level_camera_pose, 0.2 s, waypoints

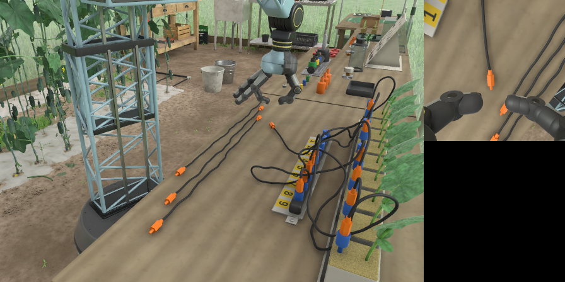R 212 401 1077, -5 100 -3, -100 -5 -1, 27, tips 0 -27 157, 30 122 159, 0 24 160, -30 125 157. Base. Camera 495, 0 45 89, 100 -1 0
R553600519495600497400495499027t500500500i500500500m500500500r500500500 B500500500

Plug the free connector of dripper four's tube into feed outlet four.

R553607521494600499400494500027i500503497m500501500
